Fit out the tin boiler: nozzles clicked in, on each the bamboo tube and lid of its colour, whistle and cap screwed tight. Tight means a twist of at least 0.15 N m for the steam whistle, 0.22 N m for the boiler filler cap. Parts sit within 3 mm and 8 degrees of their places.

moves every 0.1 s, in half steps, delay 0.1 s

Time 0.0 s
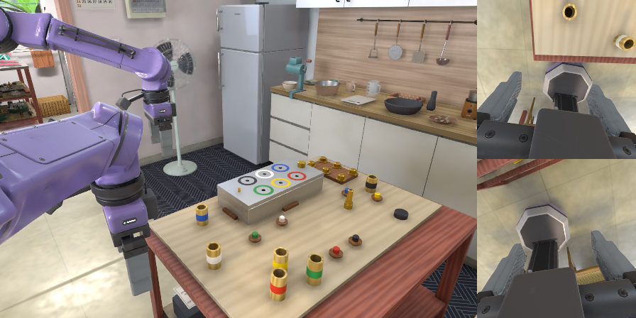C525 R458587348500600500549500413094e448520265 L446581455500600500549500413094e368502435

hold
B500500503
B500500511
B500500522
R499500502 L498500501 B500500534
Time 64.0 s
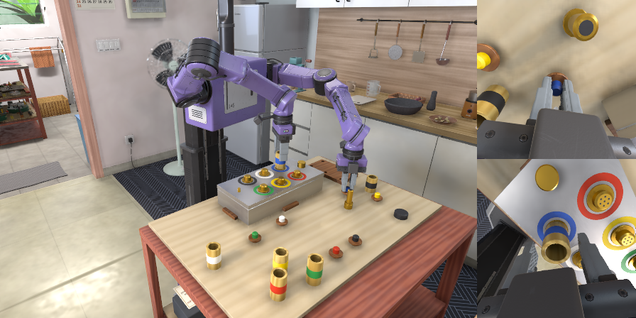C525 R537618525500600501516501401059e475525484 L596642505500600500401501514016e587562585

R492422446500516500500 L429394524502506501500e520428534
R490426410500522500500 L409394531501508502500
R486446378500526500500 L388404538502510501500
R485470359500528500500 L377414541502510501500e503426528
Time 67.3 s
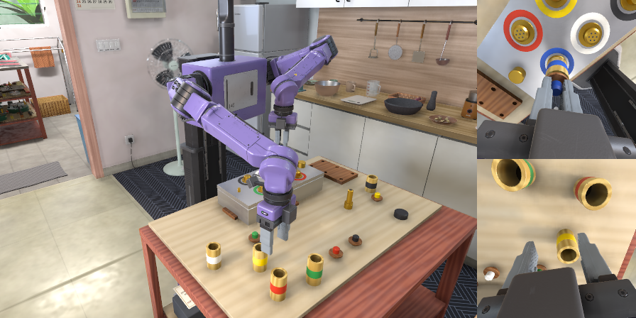C525 R520628412500600500435500424059e464551471 L538611525500600500404500529016e584531591

R470520512
hold
R497506503
hold
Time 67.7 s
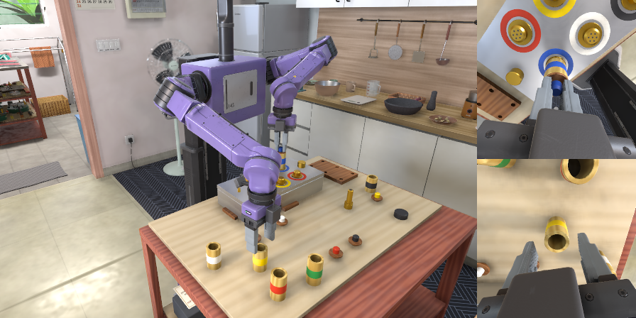C525 R513630415500600499432500427059e455549470 L537612525500600500404500529016e584532590

hold
hold
R500516500 L502504501501500498523
R500532500 L502498501
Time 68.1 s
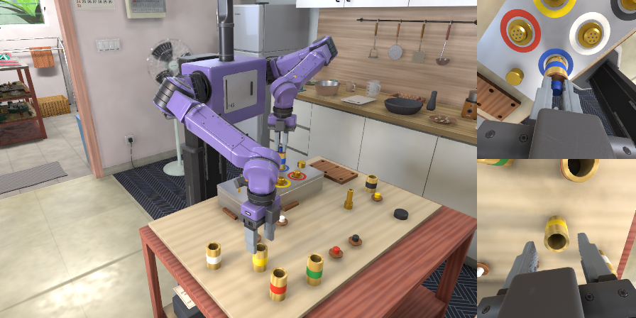C525 R513630415500600500432500427059e455549470 L537612525500600500404500529016e584532590

R500544500 L502484499
R498544499 L505464497
R498532499 L530448490498496501500e509486521
R500520500500502500460 L559440481496492501500e518490532
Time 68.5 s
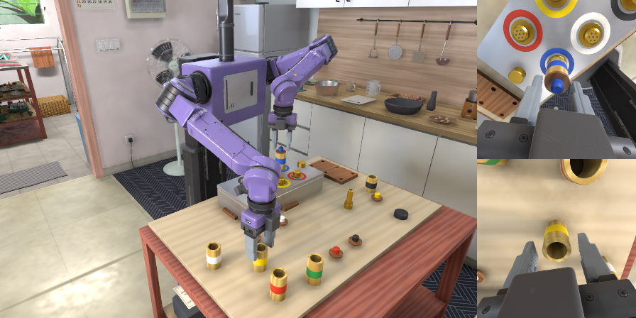C525 R513637415500600500432500427059e456551470 L538610525501600500404501529039e583531590

R500508500500500500460 L596458468493484502500e530506535
R502504501500500500460 L623486461491478502500e534520534
R502502501500500500490 L637516455489474503500e536534527
R502502501500500500490 L642536452489472503500e533542522
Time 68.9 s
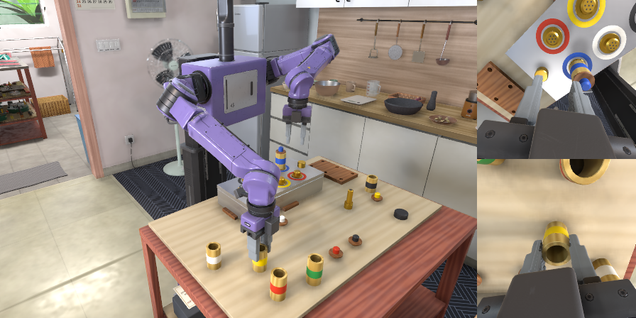C525 R512638415500600500431500427036e457552470 L552604520500600497402500521039e587531595

R502502501500500500490 L642550452487472501500e531550515
R501500502 L641556454487472501500e527556507
R502488507 L641562456488472499500e522556504
R506472516 L639564455488470499500e516558496
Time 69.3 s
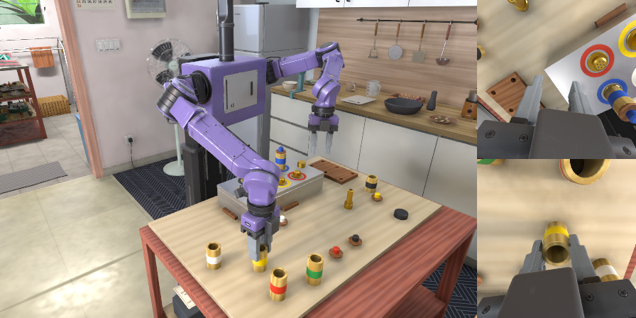C525 R513638415499600500431499427036e457552470 L574611513499600490400500506039e592538598

R513452545500496500500 L639568455488470499500
R521438581500490500500 L637568455486470498500
R529434612500482500500e452444510 L634570456486472498500
R535436630502474501500e456450511 L634572456487472496500
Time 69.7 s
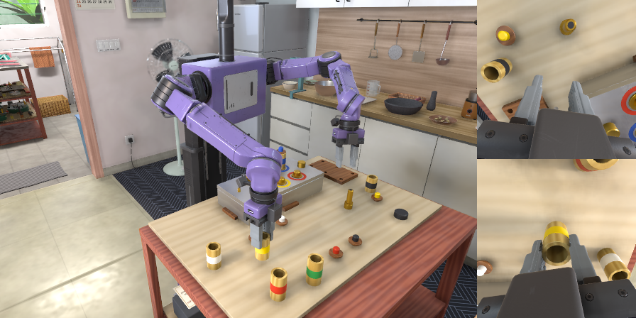C525 R515631422500600499433499425036e454547470 L595621506501599485400499490039e594547596

R538442639502470501500 L628576458487472496500
R539446644502468501500 L619576460487472494500
R539452646502466501500 L591568469489476495500
R538454647502466501500e496460513 L564554478491480495500
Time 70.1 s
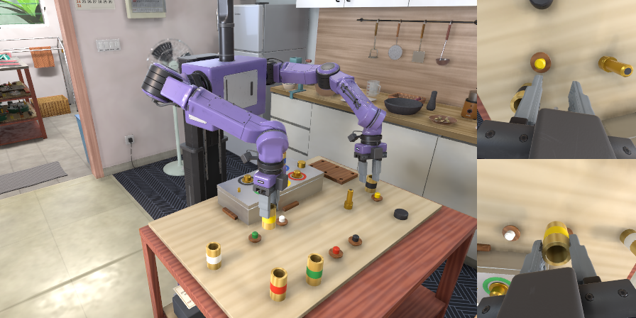C525 R521622443500600499445499416036e447540472 L615633499505598479403500476039e592557591

R540456650502466501500e506462514 L534534489
R540456650502466501500e517464515
R540460650502466501500e527464516 L503506497496498499500
R540462650500466500500e536460518
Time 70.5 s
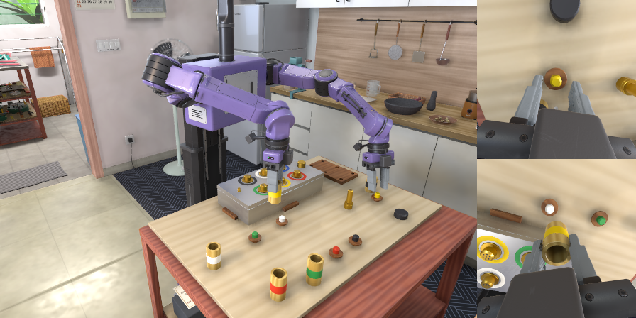C525 R527616465500600499461500408036e448533474 L621638497508597477405500469039e589564587

R540470648500468500500e545464519
R538478641500468500500e553468519
R531492614502472501500e548482513
R521504582502478501500
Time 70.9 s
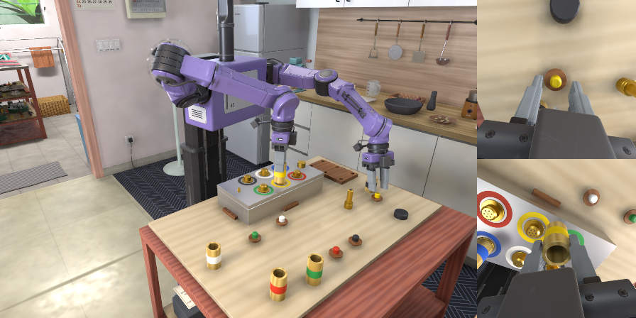C525 R533611488500600499478499402036e454527477 L621639497508597476405500469039e589564587

R512510547502486501500
R504508524
hold
hold
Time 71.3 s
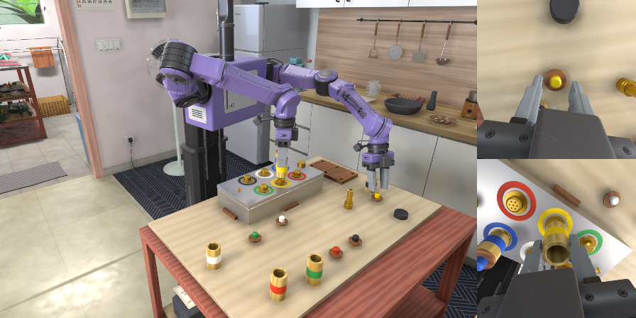C525 R535612496500600500486500401036e459526478 L621639497508597476405500469039e589564587

L500500500
hold
R500502500 L500502500
R500508500 L501512498
R500518500 L501522498500498500500
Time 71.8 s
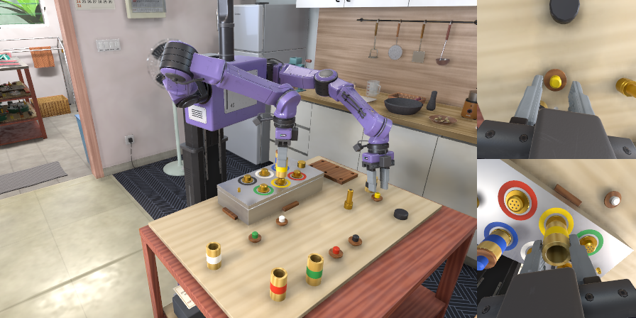C525 R535612496500600500486500401036e459526478 L621639497508597475405500469039e589564587

R500526500 L500530500
R500532500 L500530500
R500530500 L502524501
R500526500
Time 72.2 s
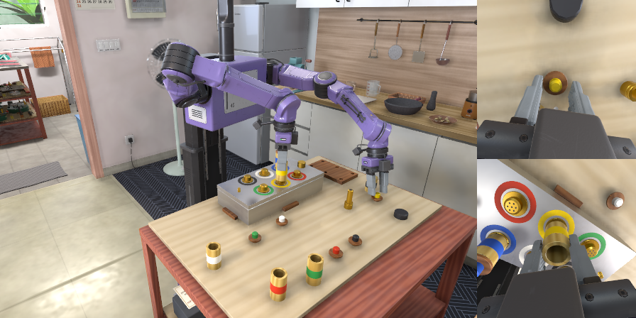C525 R535616496500600500486500401036e460527478 L621643497508597476405500469039e588566586

R500516500
hold
hold
L500502500500500500461
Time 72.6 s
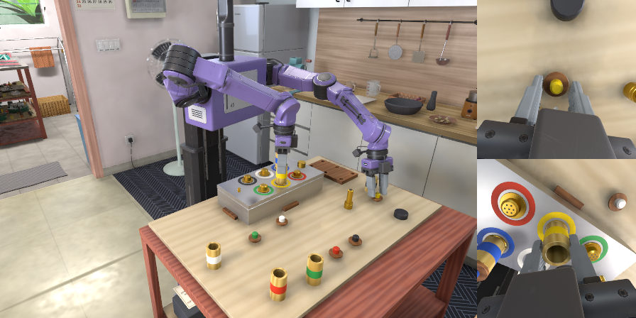C525 R535618496500600500486500401036e461528477 L621644497508597476405500468039e588567586

hold
hold
hold
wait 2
R500504500500500500522 L498488499e505498505
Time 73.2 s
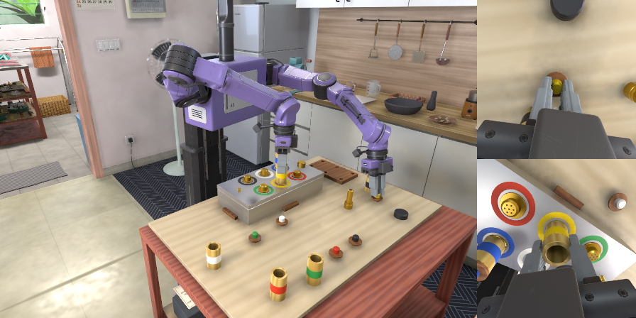C525 R535618496500600500486500401036e461528477 L621644497508597475405500468016e588567586

R500500500 L494474500
R500488500 L473450499500502500500
R500472500 L448430500500506500500
R500446494499504498500e478484504 L415418499500508500500
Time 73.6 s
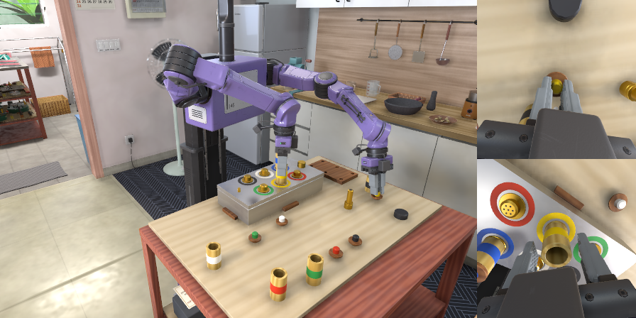C525 R535618496500600500486500401058e461528478 L620641497508597475405500468016e589565587

R502426478499510496500e467480506 L390416499500510500500
R507418444498520491500e458484503 L371420500500512500500
R513424408497526489500e454492500 L361426499502514501500e501436513
R515450378497530487500 L357432500502514501500
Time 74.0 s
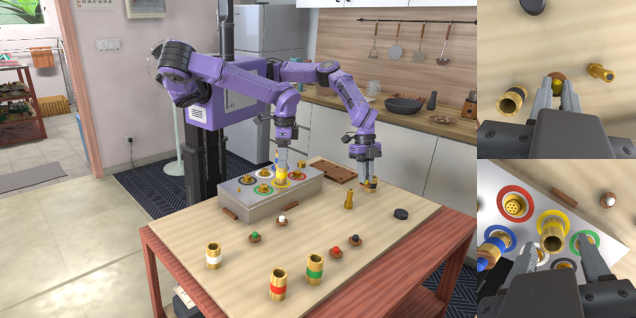C525 R535609493502600499482499402058e457525478 L605629497508596475404500473016e592554591

R516476357496532484500 L355436499501514502500
R517502347494534484500 L353440499501514502500
R516520343494534486500 L351444498501514502500e472450482
R516532345492534485500 L349446498502514501500e465454476
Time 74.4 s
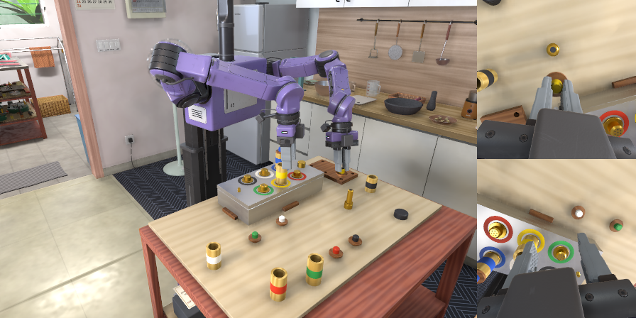C525 R538603473509600497465500406058e452527477 L584618496506597474402500480016e590544591

R516540345492534485500 L349448498500516500500e462458473
R516544345490534485500 L349450498500516500500e457458469
R516548345489534487500 L349452498499514502500e451460468
R515550347489534487500 L357460500500514500500e449468465
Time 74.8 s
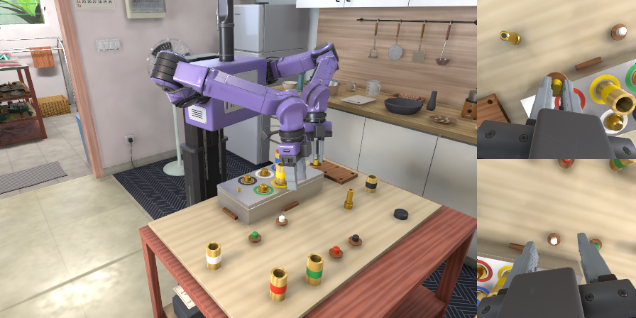C525 R541608449515598491449500414058e454533474 L560610496504597474401500488016e584537588

R515552348489534487500 L371470500500514500500
R516554351487534486500 L400488502502512501500
R516558353487534488500 L432500500501510502500
R516558367485534488500 L463506500
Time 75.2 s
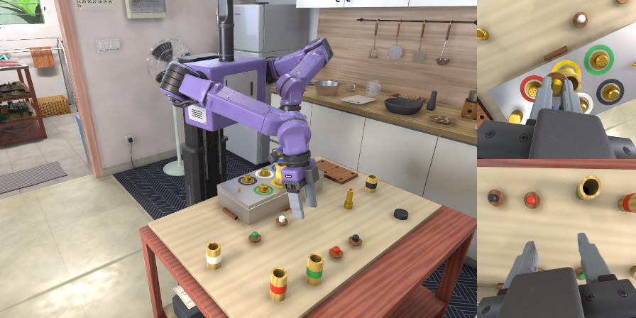C525 R543616425520597483434500425058e461540473 L540605496502597474400501495016e577533582

R515556386487534488500
R510548418486530490500
R506538448489524493500
R504524472491514495500
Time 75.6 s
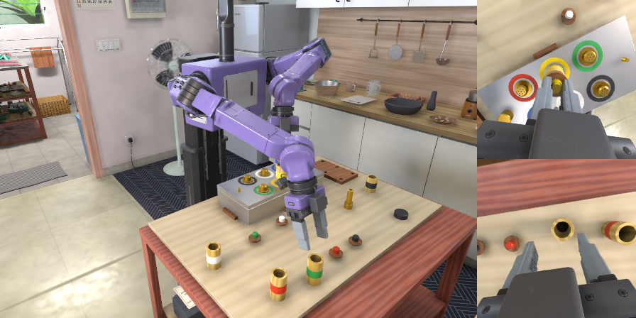C525 R545624407521594474422500438058e471550473 L535606496500597475400500498016e575533581

hold
hold
hold
hold
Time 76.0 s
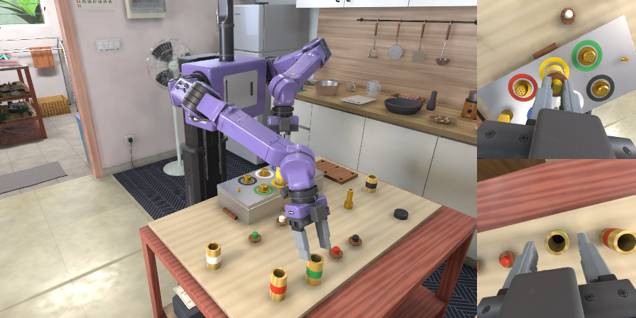C525 R545627403521593469418500443058e473553473 L535606496500597475400500498016e575533581

hold
R501520502 L499510502
R501538502e502526499 L501518502498500499500
R501552502 L501524502
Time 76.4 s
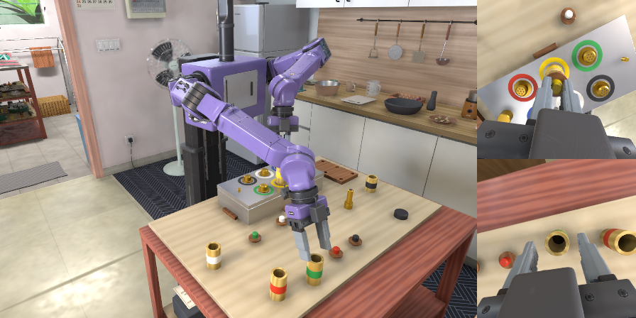C525 R545629403521593469418499443058e473553473 L535606496500597475400500498016e575533581

R499550502 L502524501
R500538500 L500520500
R500522500 L500516500
hold
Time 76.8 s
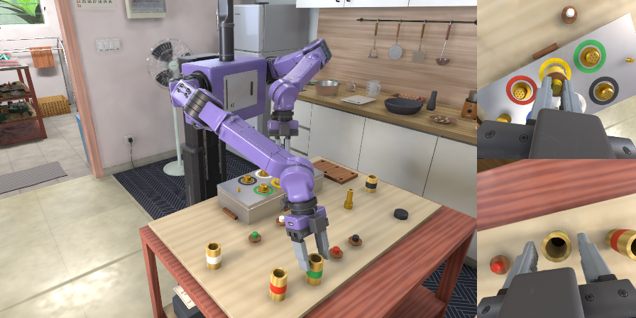C525 R546636403521593469418499443058e474557473 L535610496500597474400500498016e575534580

hold
hold
R500502500500500500460
R500502500500500500460
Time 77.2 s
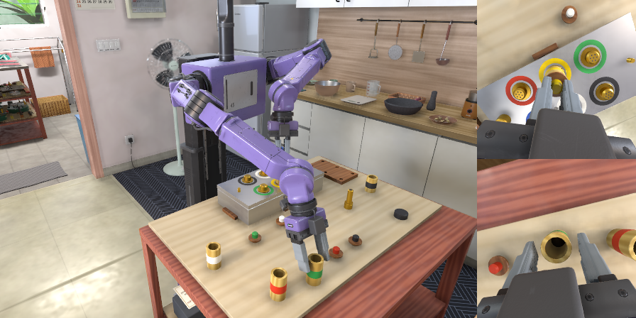C525 R545637403521593469418499443052e475558473 L535610496500596474400500498016e575534580

R500500500500502500463
hold
R500500500502500501500
hold
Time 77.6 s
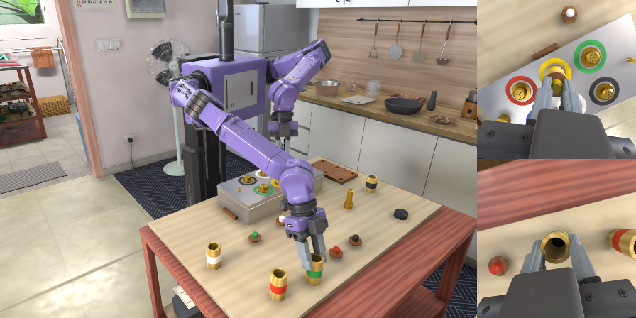C525 R545637403521593469418500443036e475558473 L535610496500596474400500498016e575534580

hold
hold
hold
R499486504 L499504502500500500523
R496470513 L499500502
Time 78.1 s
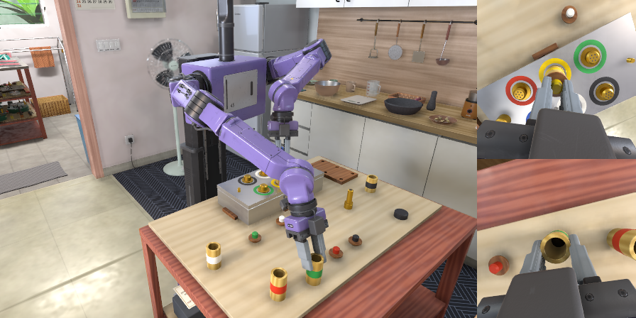C525 R545637403521593469418500443036e475559473 L535610496500596474400500498016e575534580

R486450542500494500500 L500488500
R472438577500486500500 L506470502e503494505
R462434610500476500500 L529458508502498499500e514490518
R456438631500468500500 L560454515504496499500e527490530
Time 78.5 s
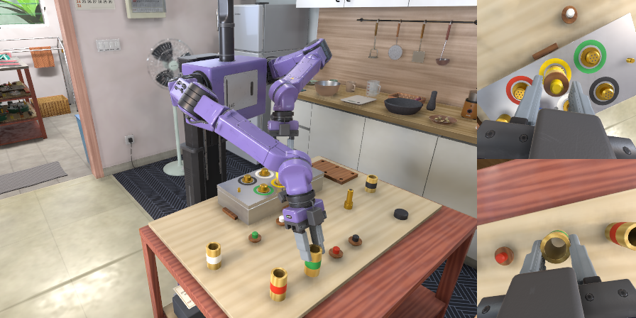C525 R544631408522593469419500441036e469551472 L535609496500597474400500498039e575533581

R455444641502462501500 L598470521508492500500e541498540
R455450647502458501500 L628492525510490501519e550508545
R455454649502458501500e385470512 L645516530512488501500e554520546
R455456649502456501500e391484513 L651532531512488501500e550528543
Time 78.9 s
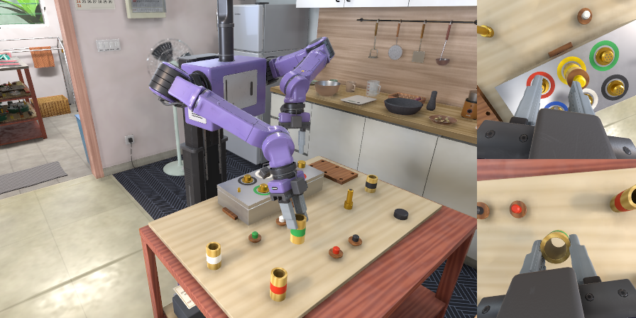C525 R537622428528592473431500427036e451538472 L547604498501597477400500495042e581533586

R453456649502456501500e396496517 L649540531512488501500e545534539
R453458649501456502500e402506519 L647546532512488501500e540536534
R452460651501458502500 L647548532512486501500e536540529
R452464651501458502500 L647550532512486501500e531542523
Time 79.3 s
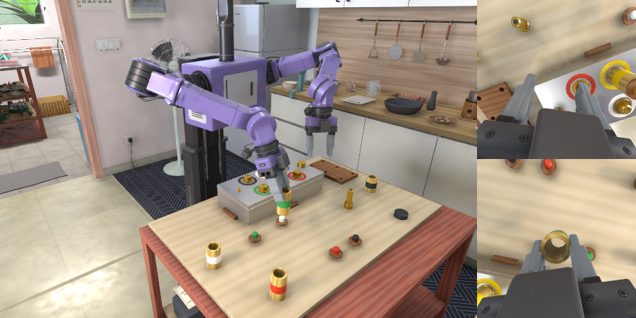C525 R530615451533592481450500414036e434536475 L570609503501599483401500488058e588538592

R453470649502456501500 L645554532512486501500e525544515
R453478641502458501500 L645554530512488501500e520548512
R460494614500462500500 L643558529513488499500e512550501
R471506581499470502500 L641560531512488501500e507554496
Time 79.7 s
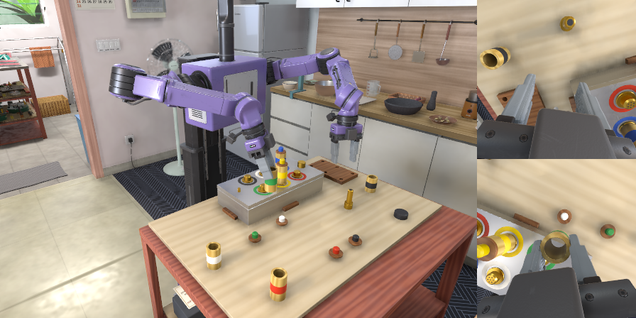C525 R523610473536593489470500405036e421541478 L593617508501599490402499481058e593544595

R485510546499480502500 L631562528512488501500e500560485
L617562526510488501500
L588556518510488501500
L556544513
